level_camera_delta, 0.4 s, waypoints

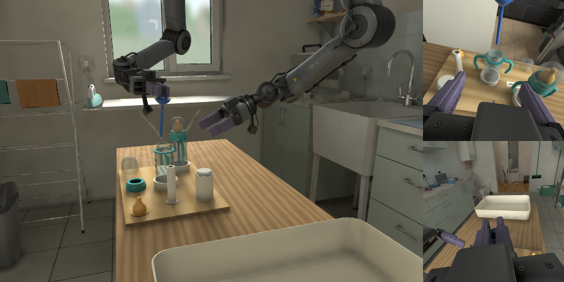R -136 85 850, 56 10 -82, -82 -5 -57, 12. L -12 199 897, -86 42 -29, -32 0 95, 94. Base. Camera 375, 0 26 97, 100 1 0

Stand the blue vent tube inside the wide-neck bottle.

R494513508494502488496 L500500500 B500500500
